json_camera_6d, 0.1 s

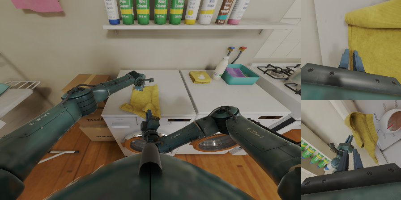R -11 74 565, -10 -63 77, -41 73 55, 14. L -52 -112 771, 18 7 98, -20 98 -4, 12. Base. Head 0 45. Camera 1358, 0 -71 -71
{"right": {"position": [-0.011, 0.074, 0.565], "rotation": [0.906, 0.262, 0.332, -0.412, 0.729, 0.547], "gripper": 0.014}, "left": {"position": [-0.052, -0.112, 0.771], "rotation": [0.964, 0.188, -0.188, -0.198, 0.979, -0.036], "gripper": 0.012}, "base": [0.000, 0.000, 0.000], "head": [0.000, 0.784]}

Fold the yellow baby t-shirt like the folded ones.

{"right": {"position": [-0.009, 0.064, 0.558], "rotation": [0.859, 0.339, 0.383, -0.502, 0.705, 0.502], "gripper": 0.014}, "left": {"position": [-0.055, -0.113, 0.763], "rotation": [0.964, 0.186, -0.188, -0.197, 0.980, -0.041], "gripper": 0.014}, "base": [0.000, 0.000, 0.000], "head": [0.000, 0.784]}
